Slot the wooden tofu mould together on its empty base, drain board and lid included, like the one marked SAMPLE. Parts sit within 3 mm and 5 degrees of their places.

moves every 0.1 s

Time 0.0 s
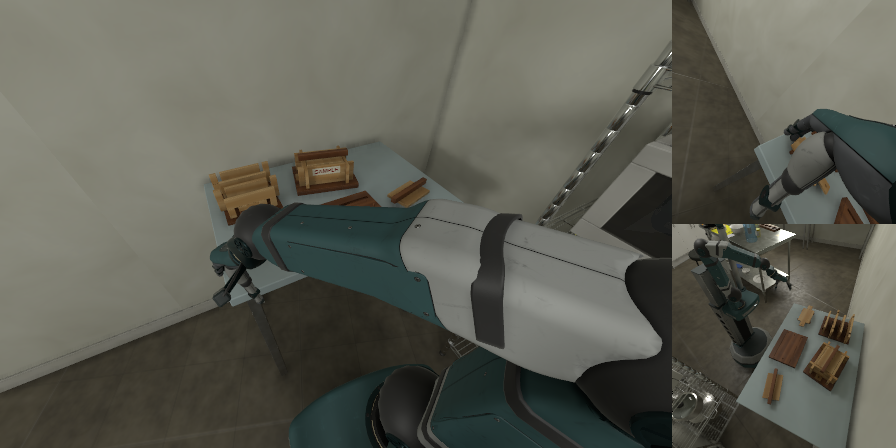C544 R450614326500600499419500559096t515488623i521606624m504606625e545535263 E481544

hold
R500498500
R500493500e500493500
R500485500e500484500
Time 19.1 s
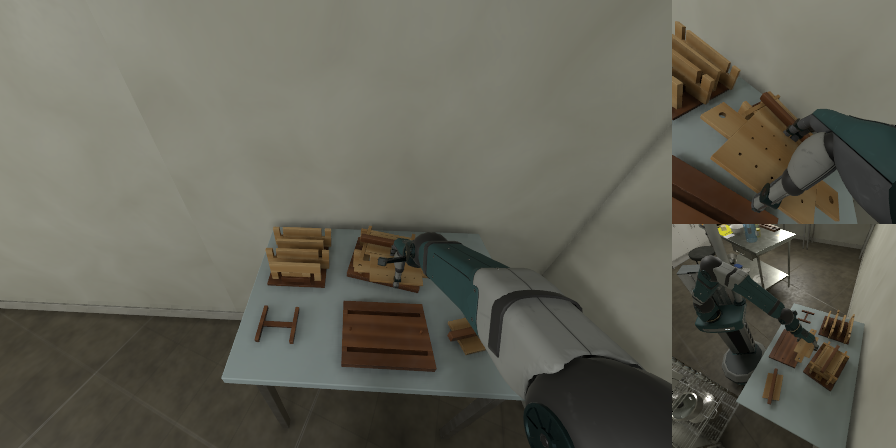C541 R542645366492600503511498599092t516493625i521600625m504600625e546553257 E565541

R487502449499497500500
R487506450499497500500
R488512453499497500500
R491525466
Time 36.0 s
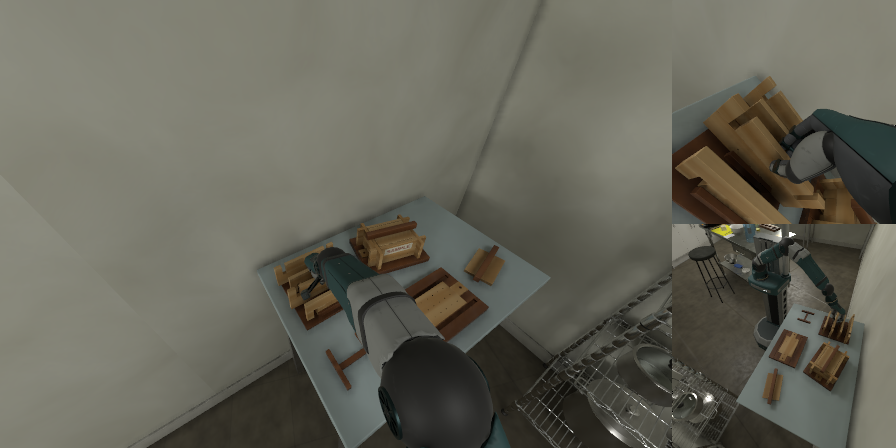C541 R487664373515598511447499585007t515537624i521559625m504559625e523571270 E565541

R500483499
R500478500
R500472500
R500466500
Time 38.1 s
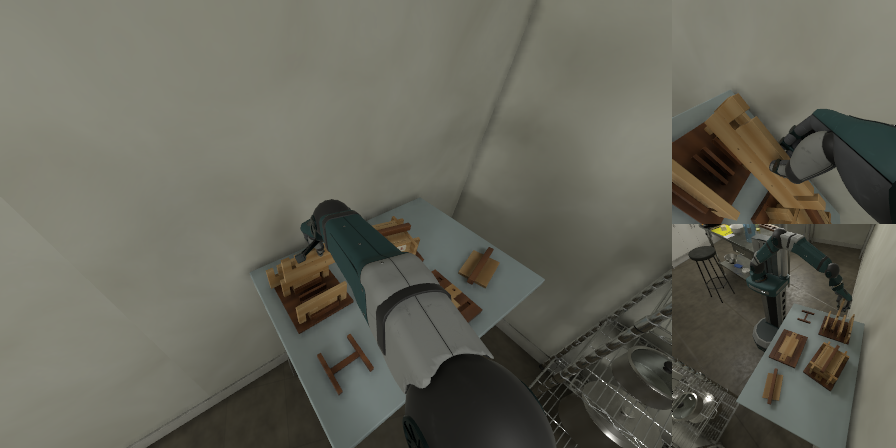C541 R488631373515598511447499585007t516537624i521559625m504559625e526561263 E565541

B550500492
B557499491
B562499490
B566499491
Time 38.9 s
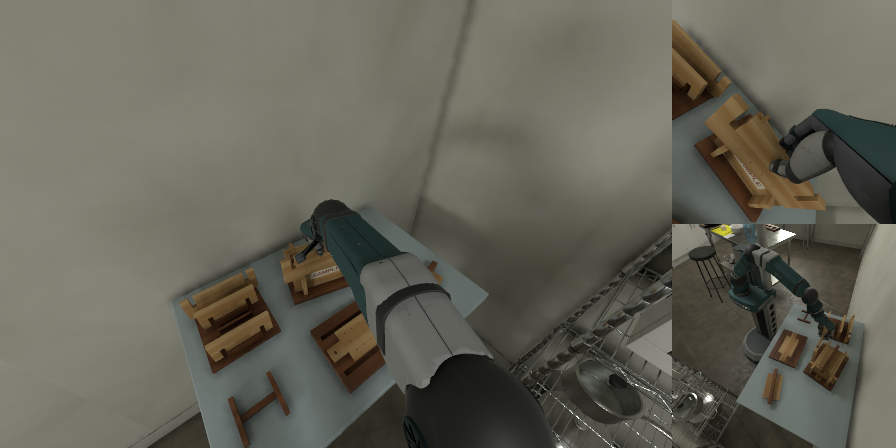C541 R487631373515598511447499585007t516537624i521559625m504559625e529561264 E565541

B552500494
B544500493
B534500494
B524500496
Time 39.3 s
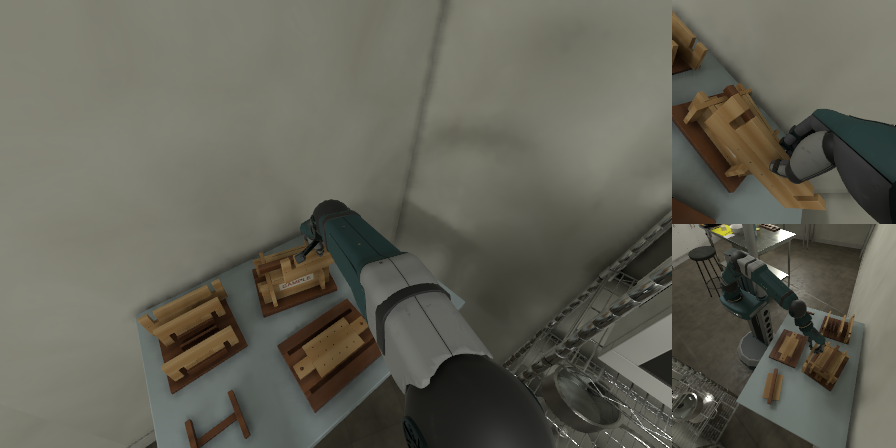C541 R487631373515598511447499585007t516537624i521559625m504559625e527561263 E565541

B513500498
hold
hold
Rt501515494i500490496m500493497
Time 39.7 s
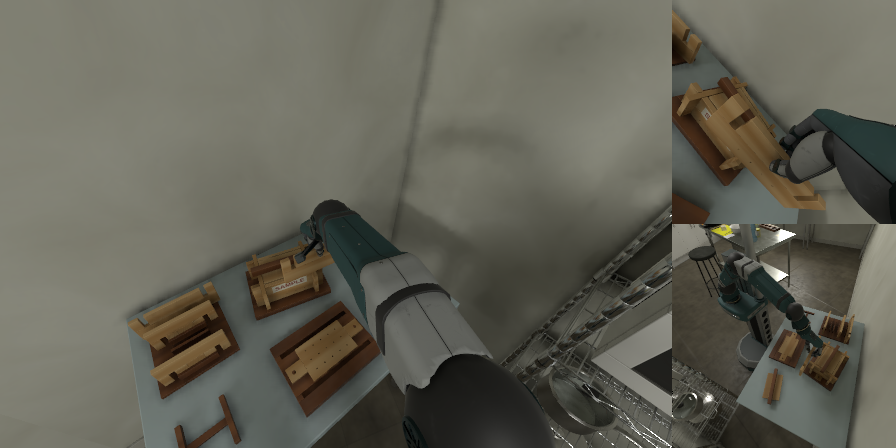C541 R487631373515598511447499585007t516537624i521559625m504559625e526561262 E565541

hold
hold
hold
R499499493
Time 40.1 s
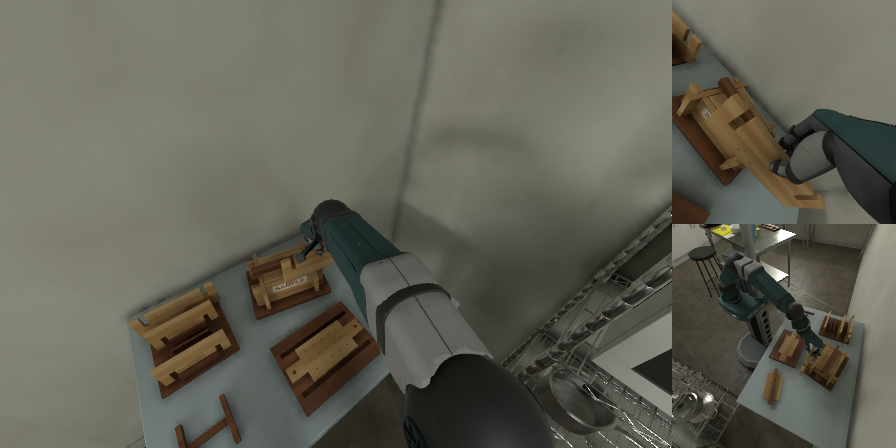C541 R487631373515598511447499585007t516537624i521558624m504559625e526561263 E565541

R499499485500499500500
R498498475501498500500
R497499467501497499500
R496499459500496499500
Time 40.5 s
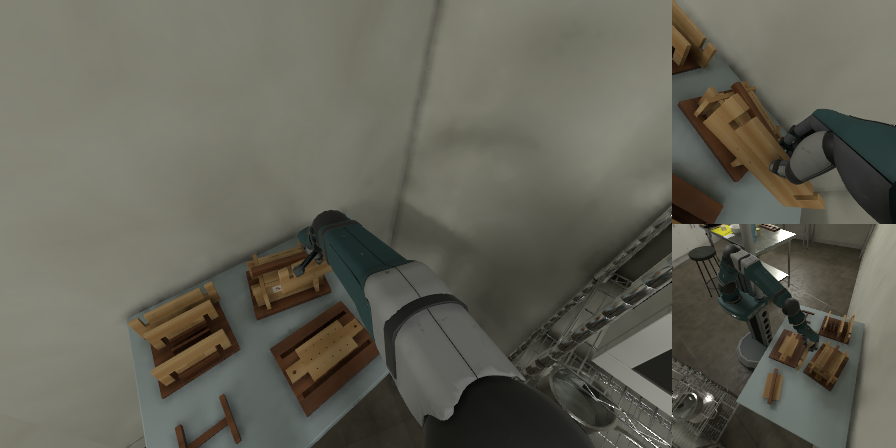C541 R487631365515598512445498583007t516537624i521558624m504559625e527554255 E565541

R495501453500495499500
R496505450500495499500
R495511452500495499500
R496524465500496500500
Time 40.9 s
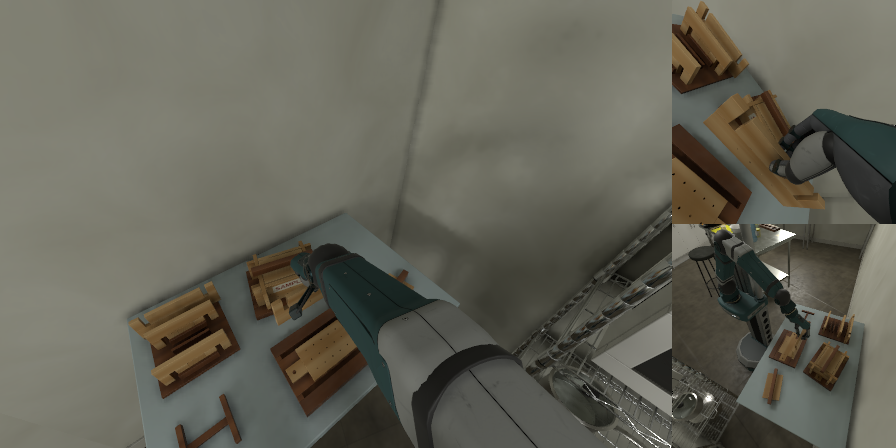C541 R485633343515598515438498578007t516537624i521558624m504559625e529545241 E565541

R497537479500497500500
R498540491
R499536497
R500529499
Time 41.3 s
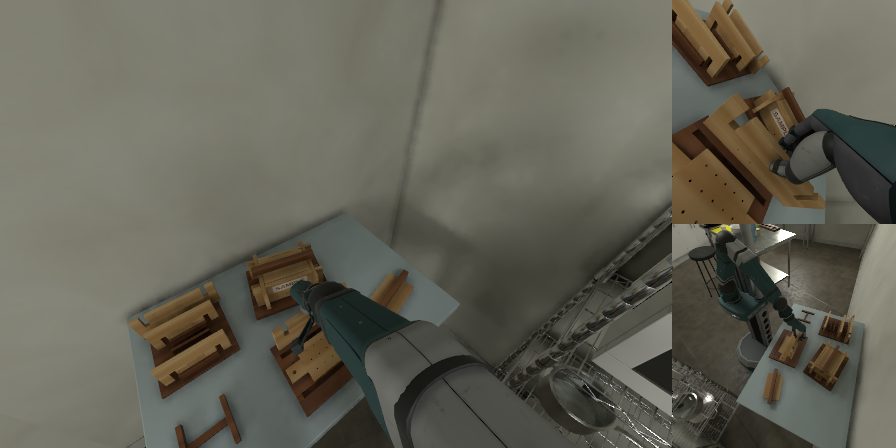C541 R484647337515598515436498577007t516537624i521558624m504559625e527546244 E565541

R500523499
R500516500
R500510500500500500500
hold
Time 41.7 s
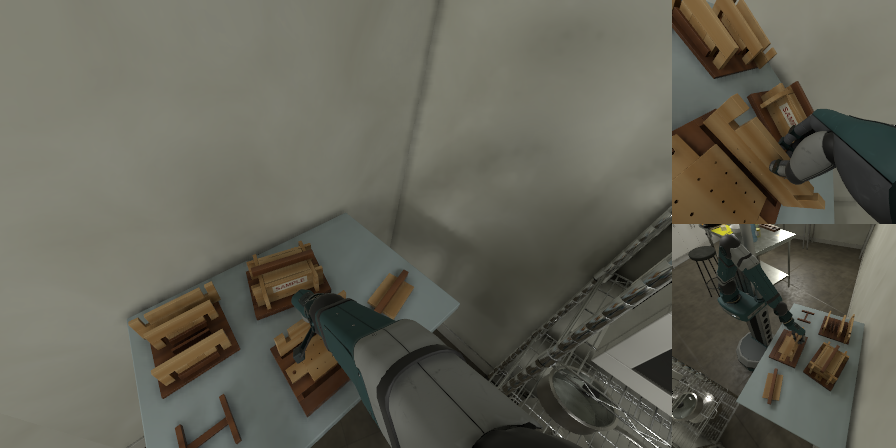C541 R484657337515598515436498577007t516537624i521558624m504559625e526549247 E565541

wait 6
R501500500
hold
hold
hold
R500501501499501501500
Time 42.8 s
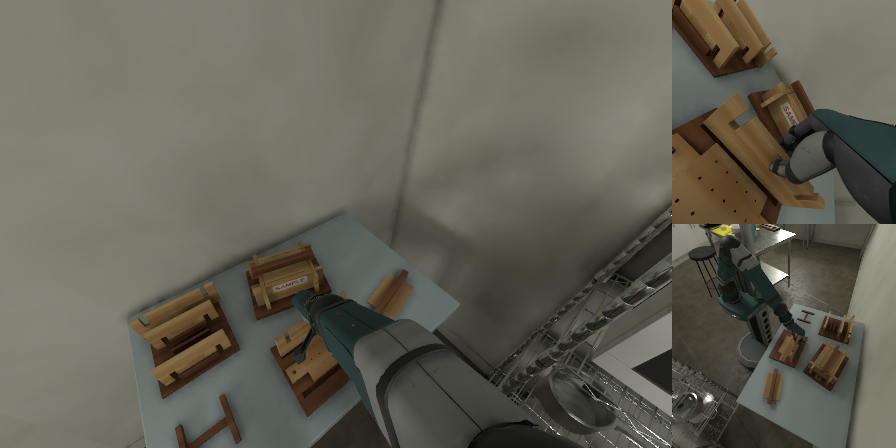C541 R484657337515598515436498577007t516537624i521558624m504559625e526549248 E565541

R500503502499502501500
R500504502
R500504501
R500505500
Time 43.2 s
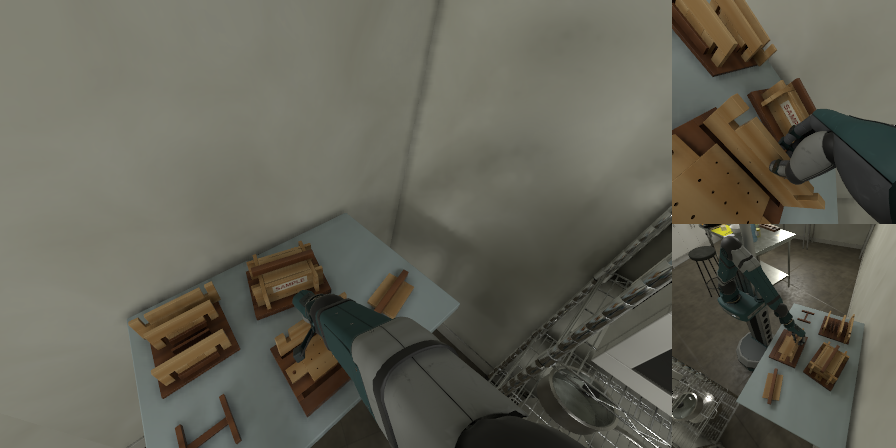C541 R484659338514598514438498578007t516537624i521558624m504559625e525550249 E565541

R500506500
R501506500
R501505499
R500504499
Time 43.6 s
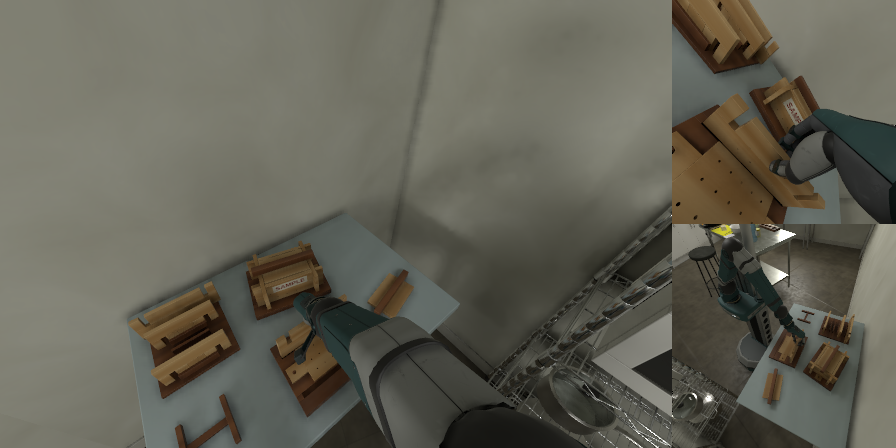C541 R484662338515598514438498578007t516537624i521558624m504559625e525551250 E565541

R500504500
hold
R502501501
R502501501
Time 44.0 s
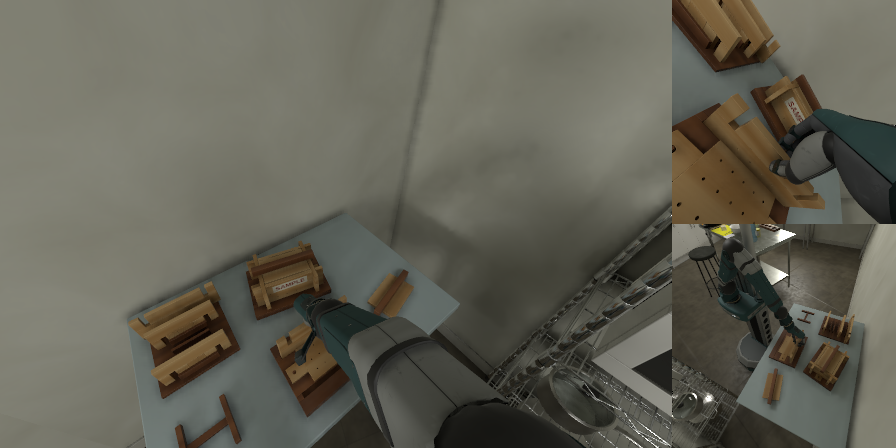C541 R485663338515598514438498578007t516537624i521558624m504559625e525552251 E565541

R502501501
R501501500
R500502500
R500503499
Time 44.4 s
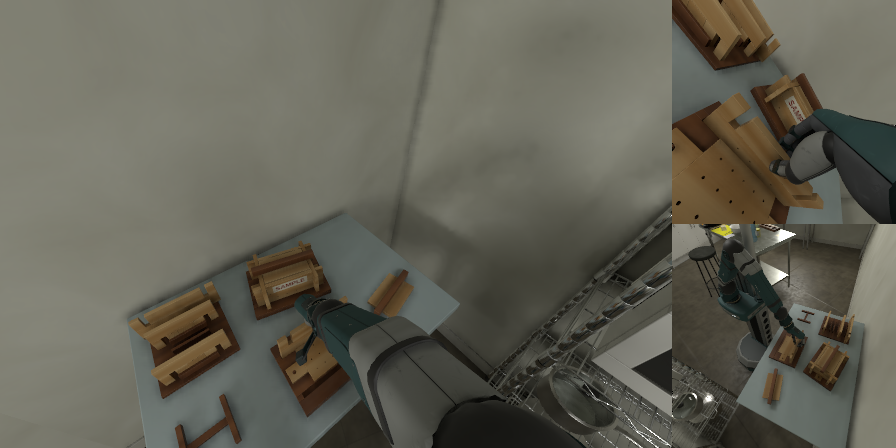C541 R485664338515598514438498578007t516537624i521558624m504559625e524552252 E565541

R500503499
hold
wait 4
Rt501508498i499495499m500496499
Rt499500500i500499500m500499500
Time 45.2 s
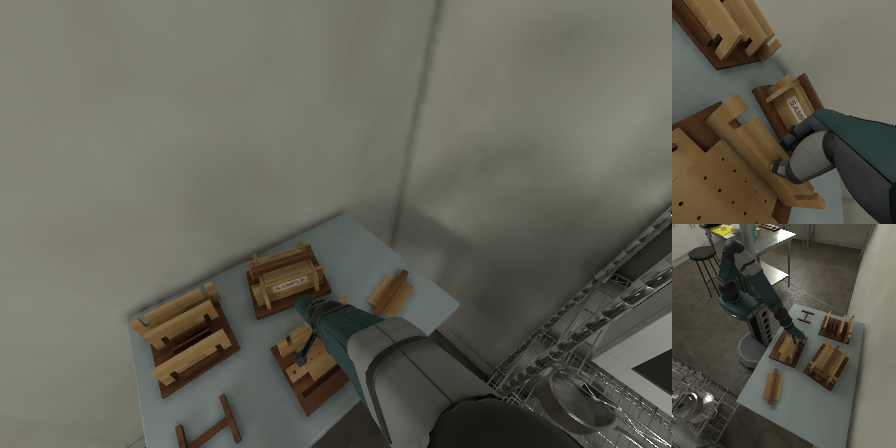C541 R485664338515598514438498578008t516536624i521559625m504559625e524552252 E565541

R501499500t500498500i500502500m500502500
R501498500t500496500i500504500m500504500
R501492500t500491500i500510500m500509500
R500485500t500491500i500509500m500508500
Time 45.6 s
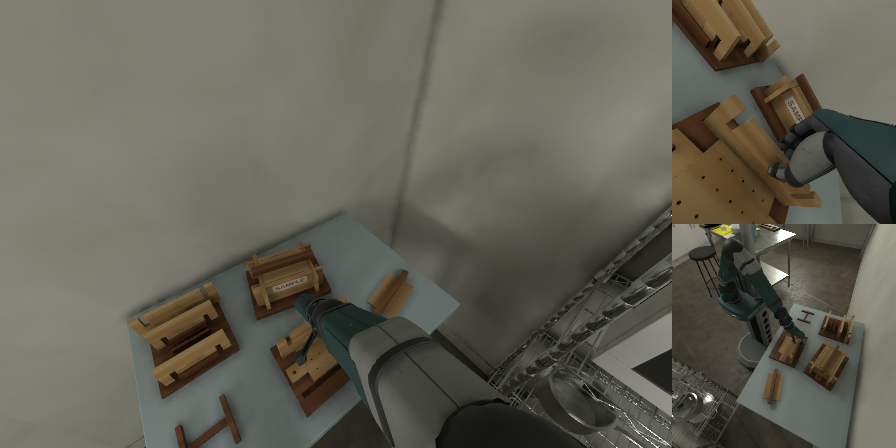C541 R485663338515598514438498578016t516532624i521563625m504563625e525552251 E565541

R500476500i500505500
R500469500
R500469500
R500474500
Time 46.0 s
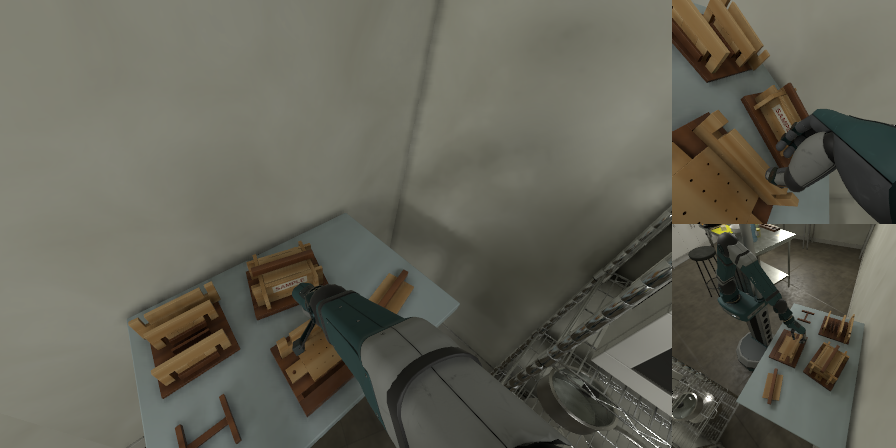C541 R485650338515598514438498578028t516525624i521568625m504568625e527547246 E565541

R500481500
R500488500
R500494499
hold
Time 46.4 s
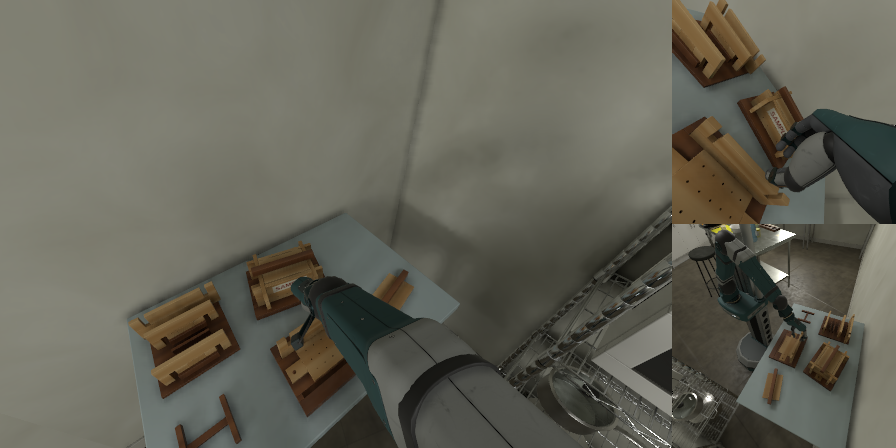C541 R485645338515598514438498578028t516525624i521568625m504568625e528546243 E565541

R500500500
hold
hold
B494500498
B483500495
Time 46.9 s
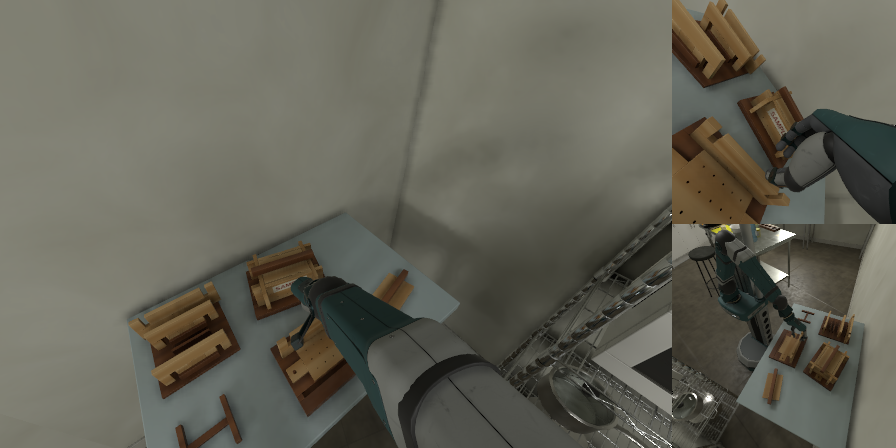C541 R484645338514598514438498578028t516525624i521568625m504568625e528546243 E565541

B471500493
B461500491
B451501487
B444501484
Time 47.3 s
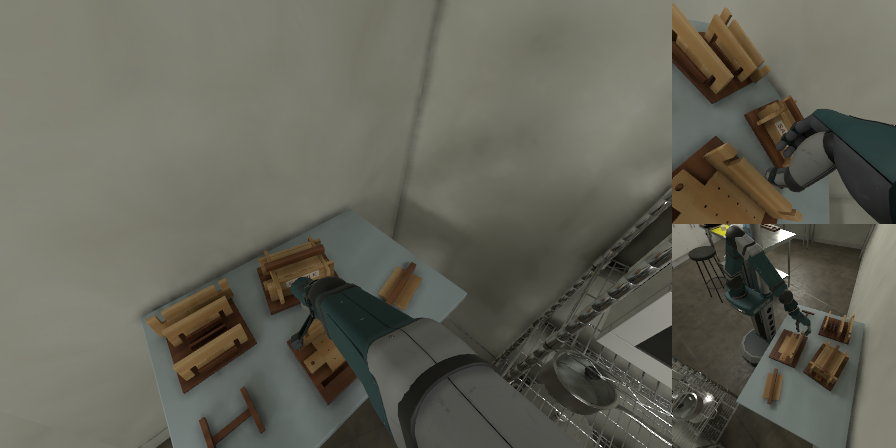C541 R484645338514598514438498578028t516525624i521568625m504568625e528546243 E565541

B439501485
B436501485
B435501484
B437501484
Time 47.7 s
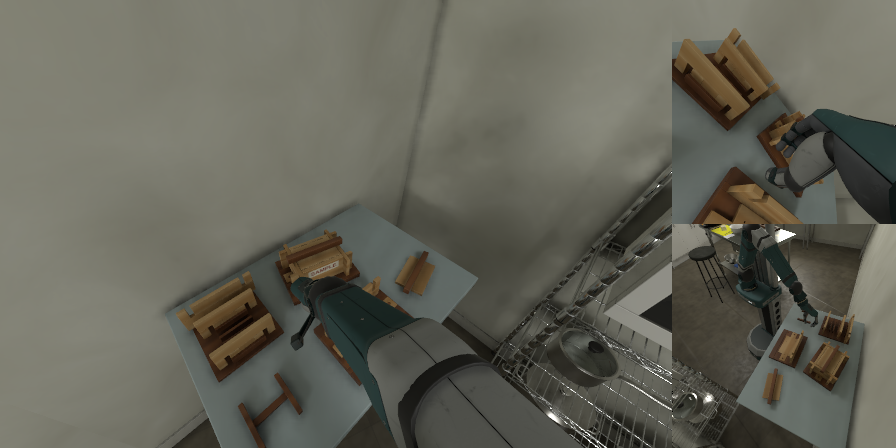C541 R485645338515598514438498578028t516525624i521568625m504568625e528546243 E565541

B441501485
B447501486
B455500489
B465500492
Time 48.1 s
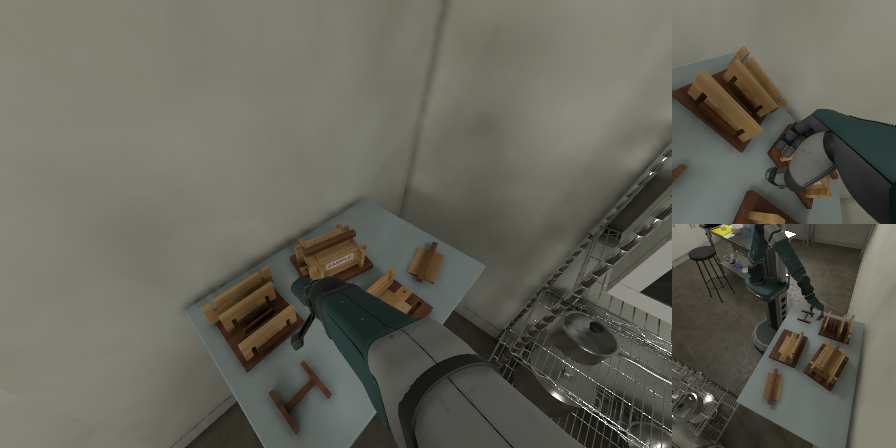C541 R485645338515598514438498578028t516525624i521568625m504568625e530546244 E565541

B477500494
B489500496
B493500498
B488500495
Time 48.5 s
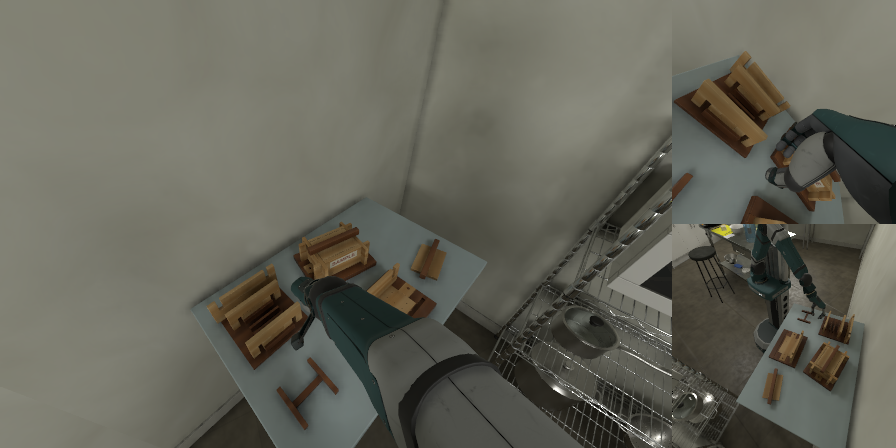C541 R484645338514598514438498578028t516525624i521568625m504568625e528546243 E565541

B476500491
B464501487
B454501484
B446501483
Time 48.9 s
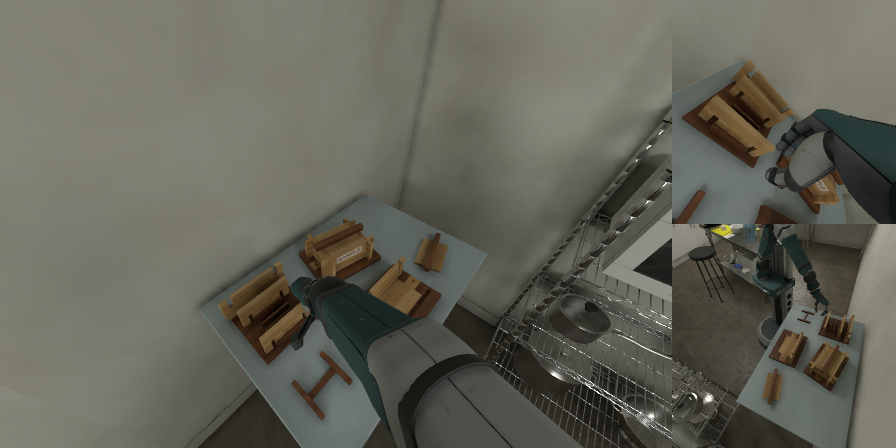C541 R484645338514598514438498578028t516525624i521568625m504568625e530546244 E565541

B440501481
B436501478
B434501477
B436501477
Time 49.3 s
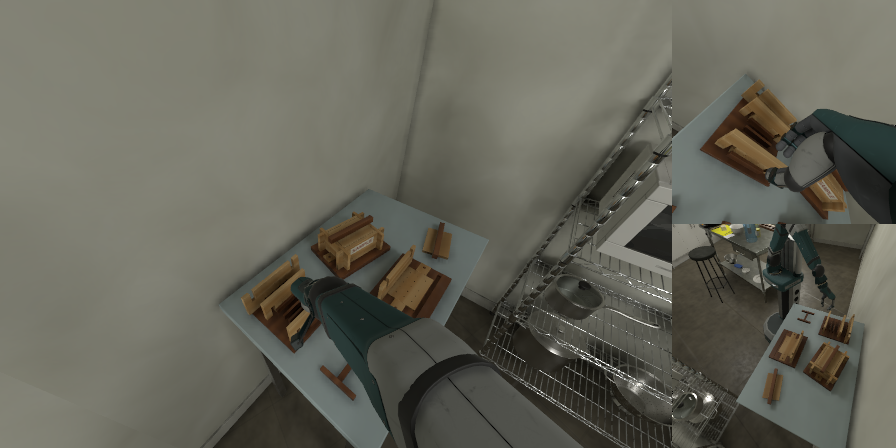C541 R485645338515598514438498578028t516525624i521568625m504568625e531546244 E565541

B439501479
B444501481
B452501483
B461501487
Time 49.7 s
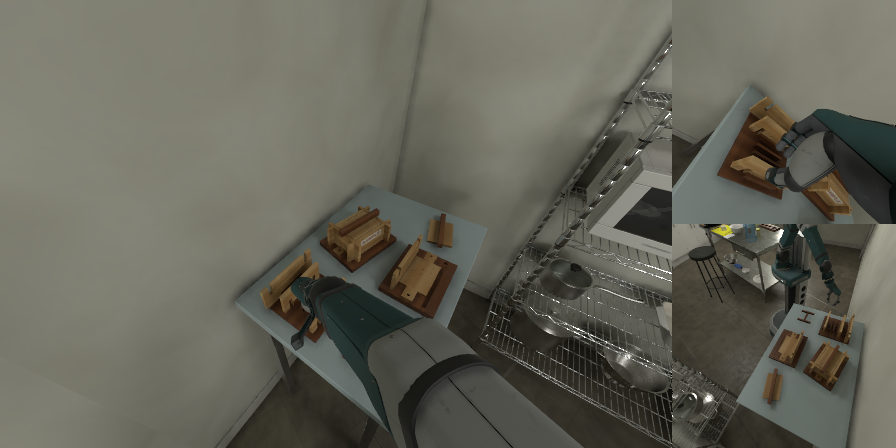C541 R485645338515598514438498578028t516525624i521568625m504568625e530546244 E565541

B472501491
B484500495
hold
hold
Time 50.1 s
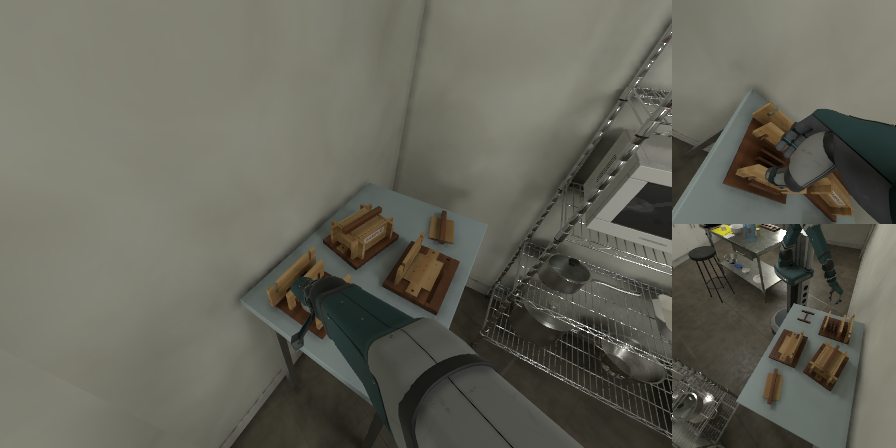C541 R485645338515598514438498578028t516525624i521568625m504568625e528546243 E565541

hold
hold
hold
hold
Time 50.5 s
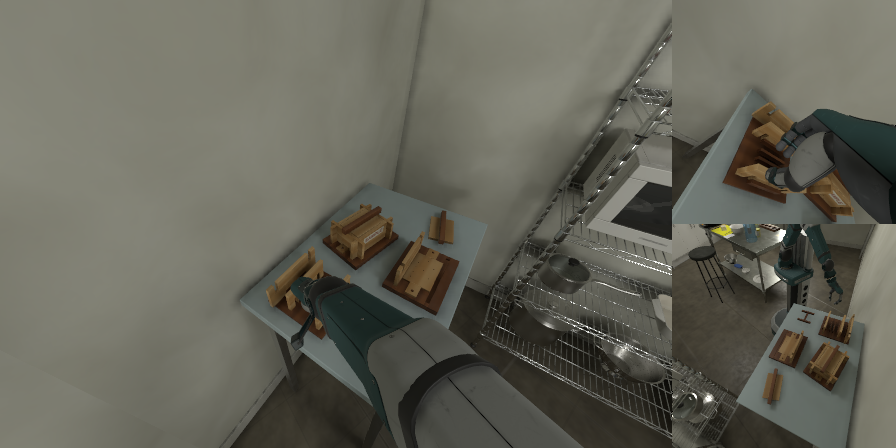C541 R485645338515598514438498578028t516525624i521568625m504568625e528546243 E565541

R497499506501498499500
R493499514502496498500
R488500524503494497500
R484500533504493496500
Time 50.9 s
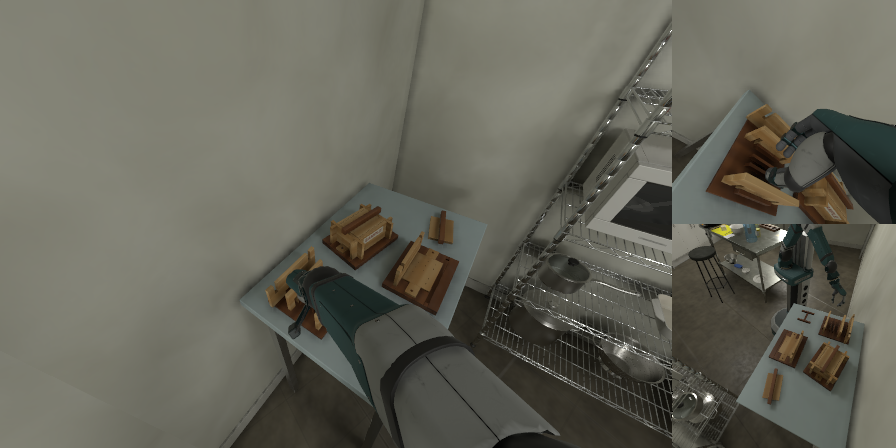C541 R482645344517597517434498575028t516525624i521568625m504568625e526548247 E565541

R480500541505491495500
R477501546506490494500
R476504548507491495500
R477506547506492495500
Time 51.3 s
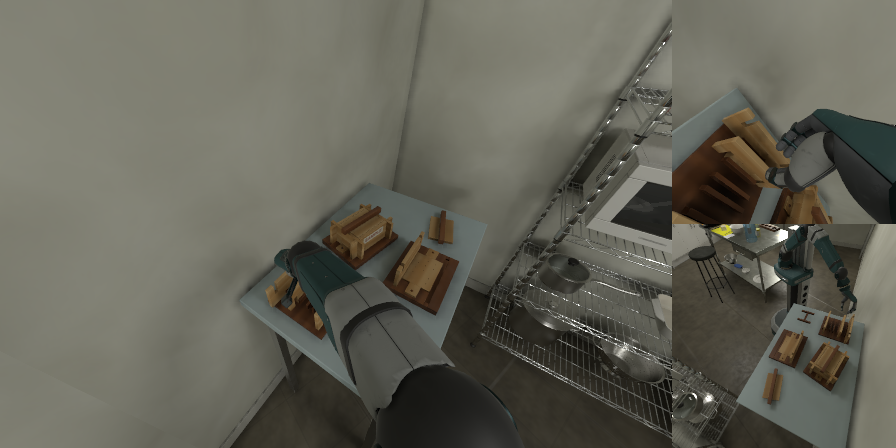C541 R473646364522594527424499565028t516525624i521568625m504568625e520561260 E565541

R479508543505493496500
R481510537505494497500
R485513528504495498500
R490515518503497499500
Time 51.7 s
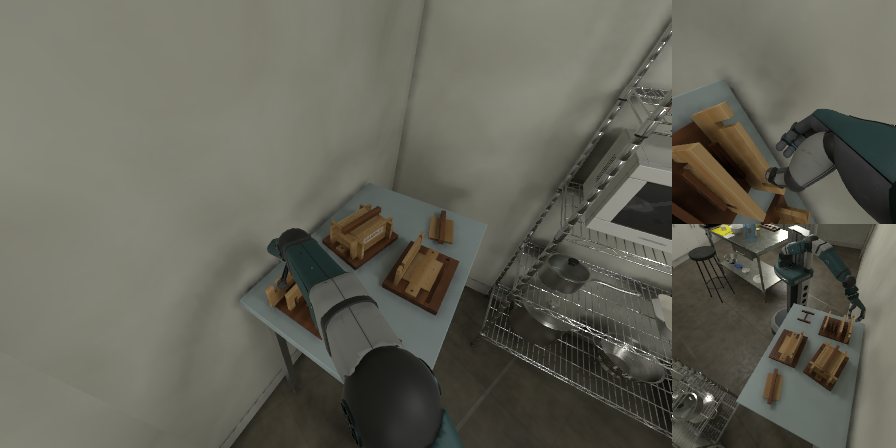C541 R465650380525591534419500558028t516525624i521568625m504568625e514577271 E565541

R495513509
R498509503501499500500
R500505500
hold
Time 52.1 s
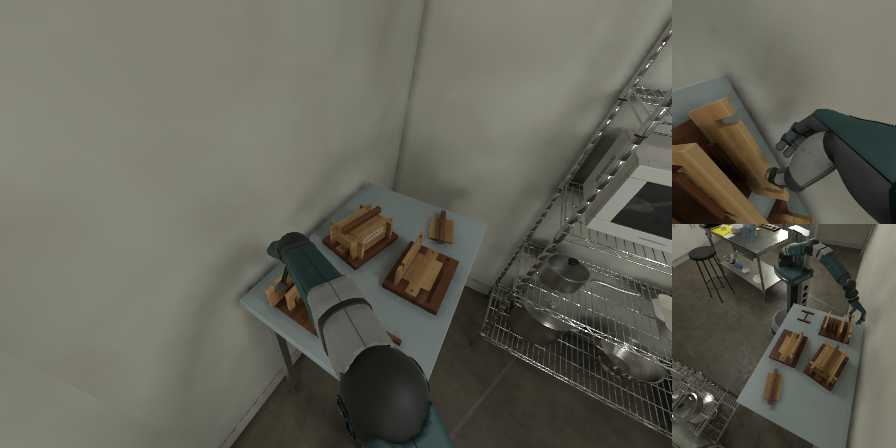C541 R464654383525590536418500557028t516525624i521568625m504568625e513582273 E565541

R500500500
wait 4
R499500499
hold
hold
hold
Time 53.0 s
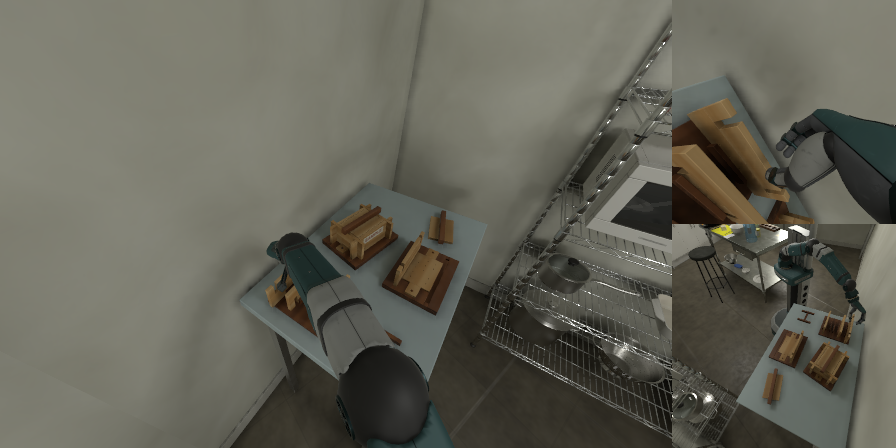C541 R463655382525590536418500557028t516525624i521568625m504568625e513582273 E565541

R500504500
R499509500
R499514500
R500518499
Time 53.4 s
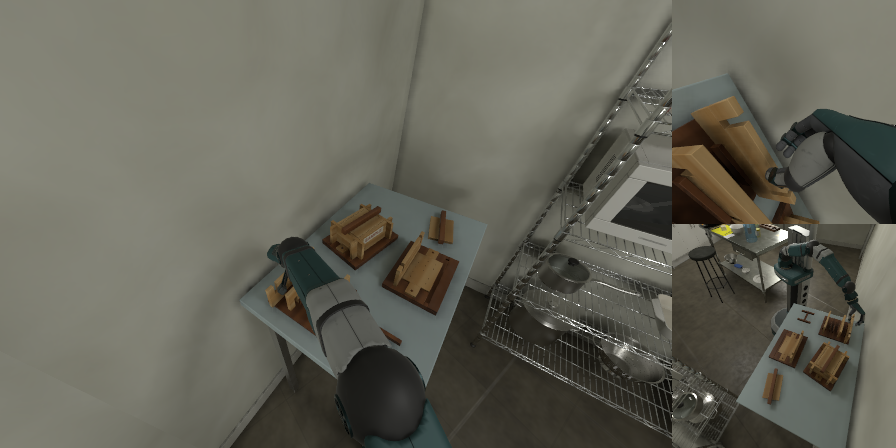C541 R463659383525590536418500557028t516525624i521568625m504568625e512584274 E565541

R501518499
R500515500
R500511500
R500507500
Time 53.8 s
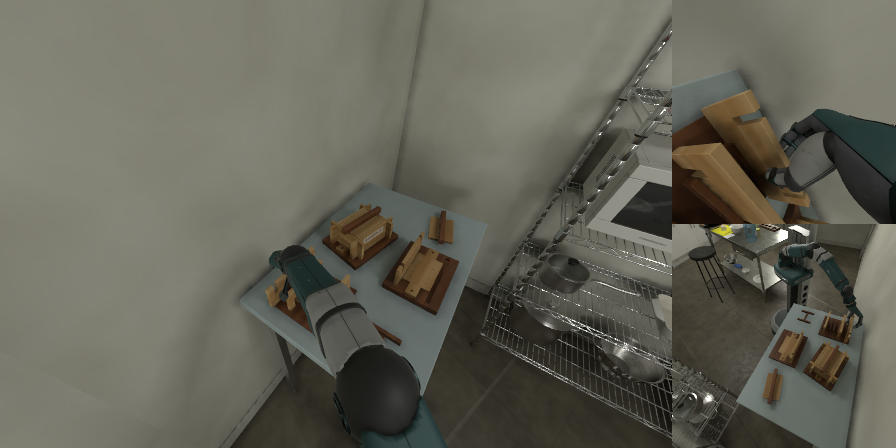C541 R463665382525590536418500557028t516525624i521568625m504568625e512587275 E565541

R500503499
hold
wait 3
Rt499505500i500497500m500495500
hold
